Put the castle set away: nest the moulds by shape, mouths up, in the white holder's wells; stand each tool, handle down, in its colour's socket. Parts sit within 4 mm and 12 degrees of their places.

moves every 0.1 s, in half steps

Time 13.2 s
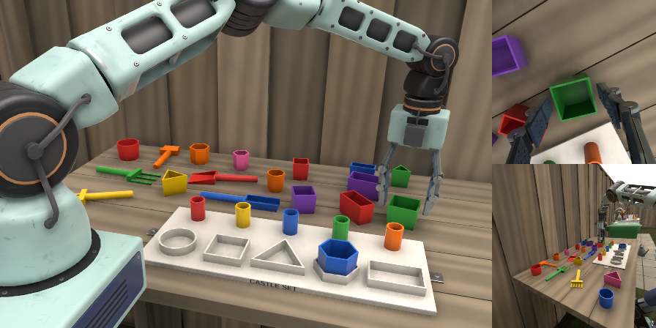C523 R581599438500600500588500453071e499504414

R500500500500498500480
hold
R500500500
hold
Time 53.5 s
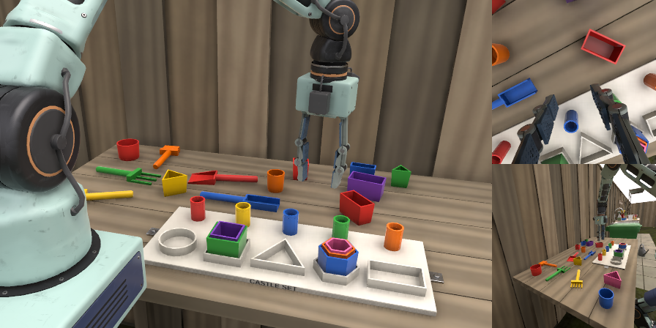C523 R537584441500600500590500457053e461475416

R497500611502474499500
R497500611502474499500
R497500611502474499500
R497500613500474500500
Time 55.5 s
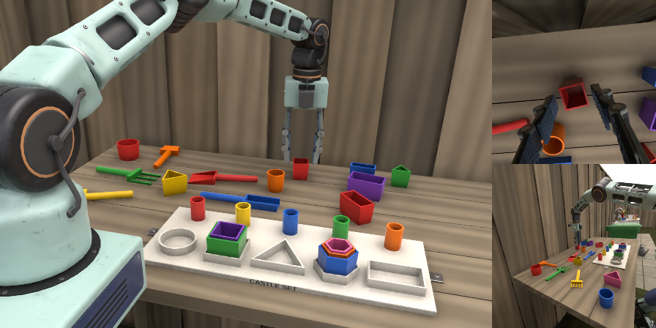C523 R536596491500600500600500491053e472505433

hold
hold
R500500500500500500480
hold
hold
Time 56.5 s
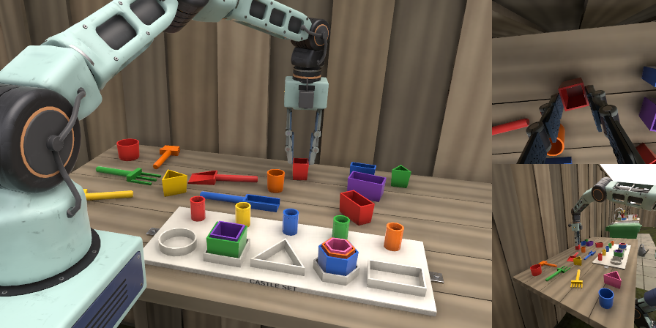C523 R536596491500600501600500491037e472505433

hold
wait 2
R500480500
R499456498
R495430491
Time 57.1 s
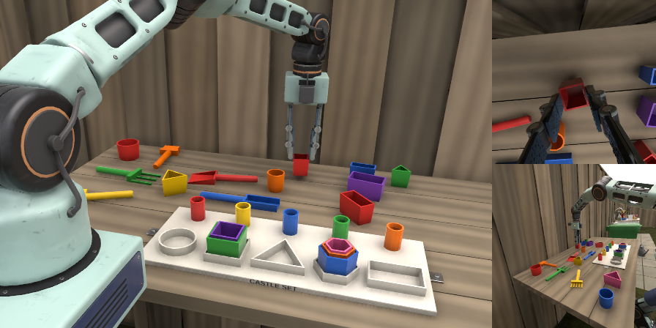C523 R536591491500600501600500491037e472503433

R488420478498502501500e475454484
R477424454498504501500
R465442433498504501500
R459462416500506500500
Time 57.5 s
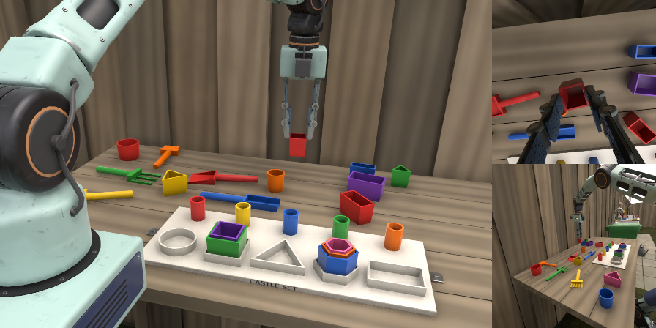C523 R531576482500600501599500488037e463488427

R454478407498506501500
R453492403498506501500e446432454
R454498405498506501500e450440453
R451500403498506501500e457444447
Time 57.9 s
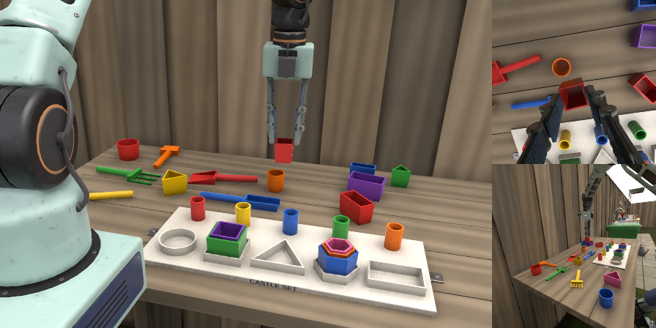C523 R522573464501600501599500484037e451472416

R451500403496506501500
R453502403496506501500
R453500405499506502500
R453500405499506502500
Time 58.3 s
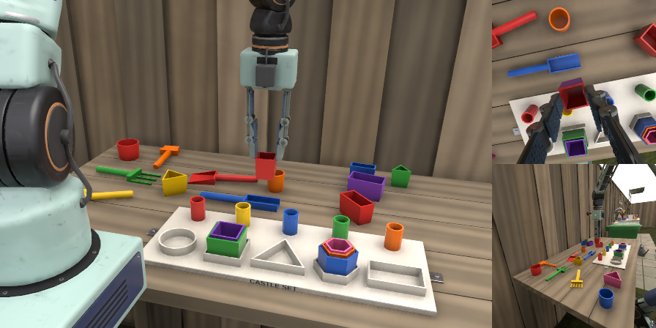C523 R511573441500600501598500479037e444460401

R453500405498506501500e477460421
R453500403498506501500e480462412
R453500405498504501500
R455504409496504501500
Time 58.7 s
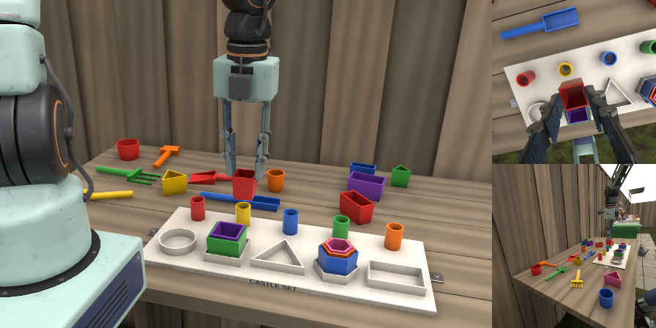C523 R502573422500600501597500476037e441451380

R459510416
R471518439498502501500
R484520465
R492514486
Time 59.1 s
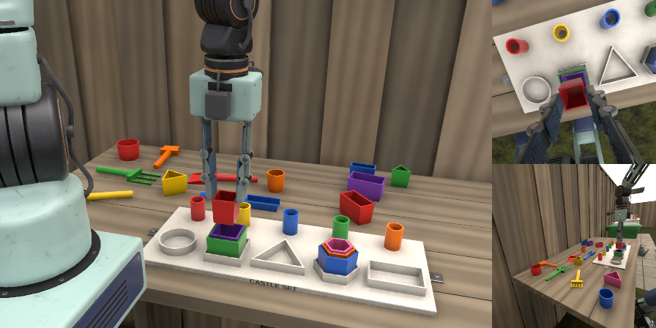C523 R494576406500600501597500474037e445448361

hold
hold
hold
hold
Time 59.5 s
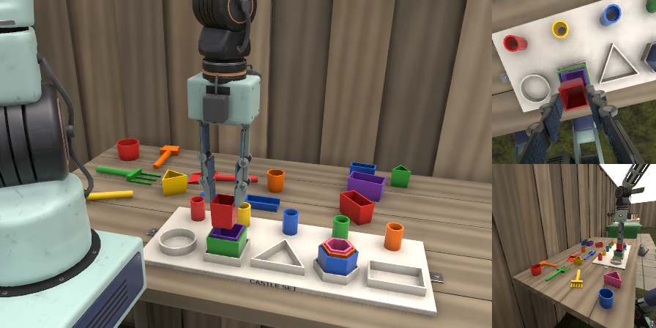C523 R494577406500600500597500474037e445448362

R503512503500502500500
R508526506502502499500
R507536504501502498500
R504538501
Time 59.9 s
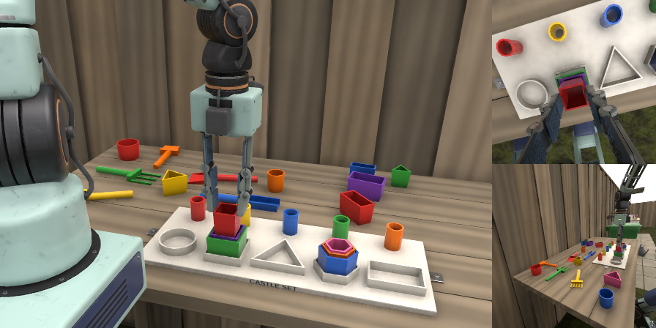C523 R495583406501600500596499473037e442449373

R500536500
R500534500
R500526500
R500518500
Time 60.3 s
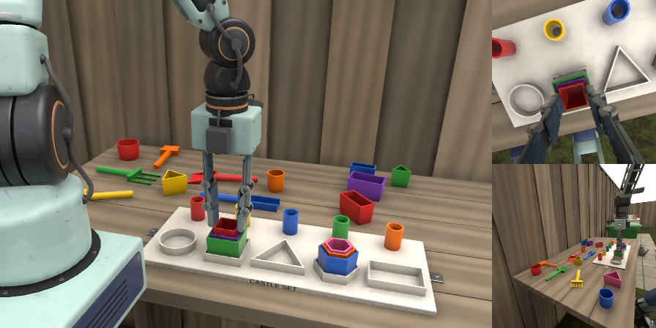C523 R495590406501600500596499473037e442452383

hold
R500502500500500500510
R499500498500500500506
hold
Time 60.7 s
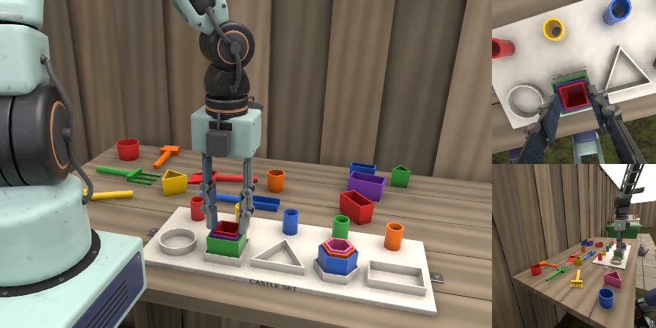C523 R495590406501600501596499473042e443452384

R500500500
hold
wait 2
R499482502
R494464508500500500531
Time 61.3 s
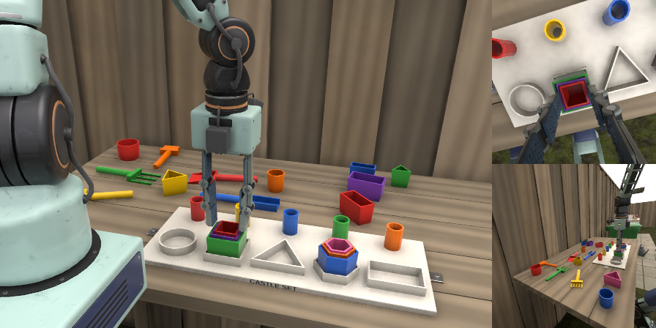C523 R494588407501600501596499473043e442452383

R479466530
R464478559e477500500
R452490581498498501500e468508527
R444496592500496500500e465512540
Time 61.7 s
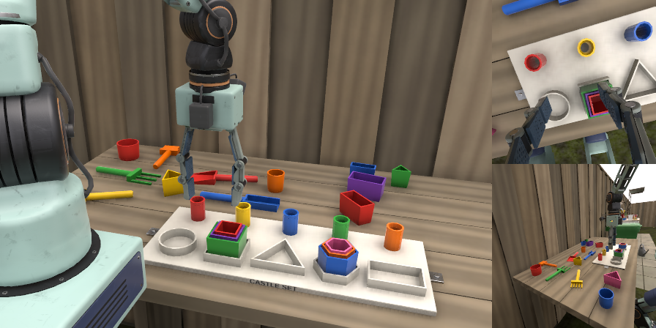C523 R486584421501600500596499473074e437451381

R441500595501494502500e464516543
R441500595501494502500e464518545
R441500597
R441498597502496501500
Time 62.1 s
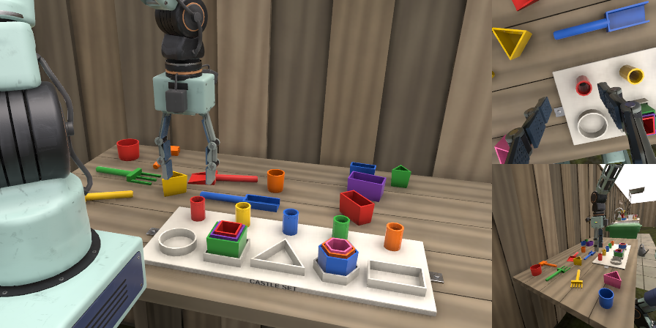C523 R475583439501600500597499477074e429455391

R442500599502494501500
R441500597
R442500599500496500500
R442500599500494500500e464538549
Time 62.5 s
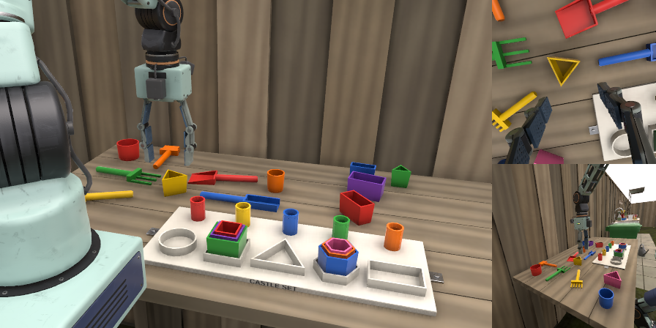C523 R460583463501600499598499481074e421462401

R441500597502494501500e467540546
R441500597502494501500
R443498596
R443500596502496501500
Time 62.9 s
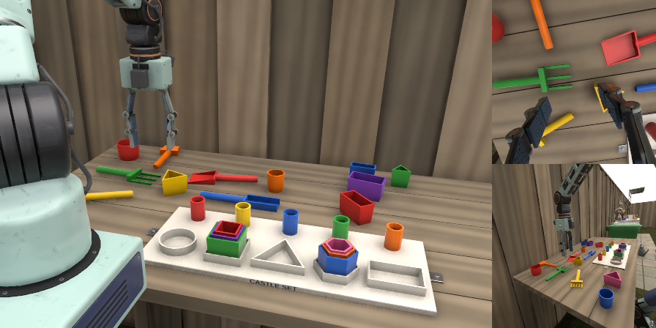C523 R447583484501600499599499484074e415471412

R441500597502494501500
R442500599
R442500599502496499500
R443500596502494499500e494570553
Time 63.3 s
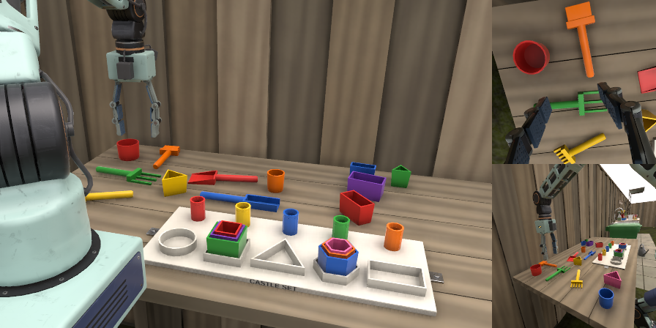C523 R434583505501600499599499488074e412484423

R445504594e500576554
R449510588502498501500e510580553
R463520564
R479526537
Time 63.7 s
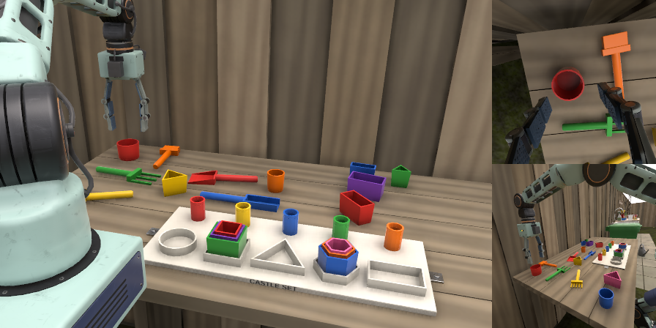C523 R424587521501600499599499489074e414501434

R490516517
R498506507
hold
hold
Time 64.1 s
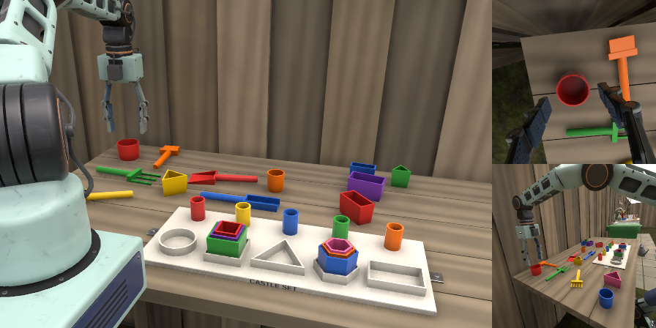C523 R424588522500600500599500489074e414504436

R498516501
R498532499
R498542499
R500538500
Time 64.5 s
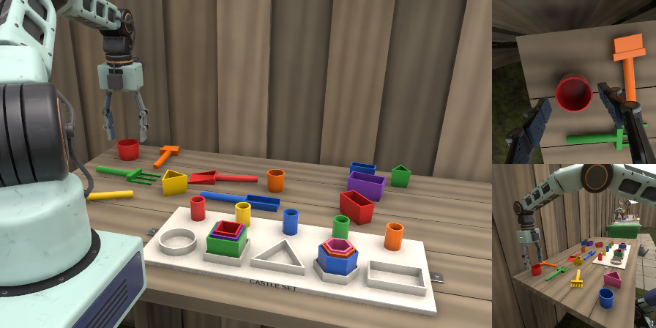C523 R423595522500600500599500489074e413505436

R500530500
R500520500
hold
hold
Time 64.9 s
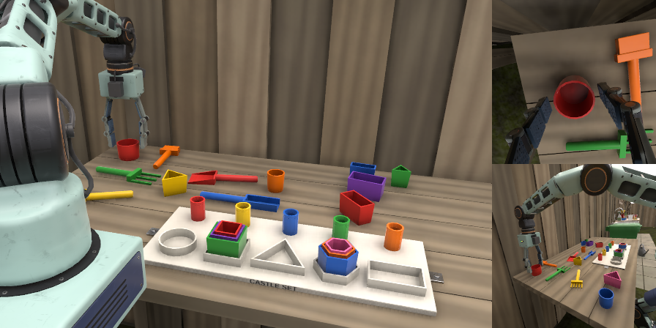C523 R423599522500600500599500489074e413507437

R500500500500500500479
hold
hold
hold
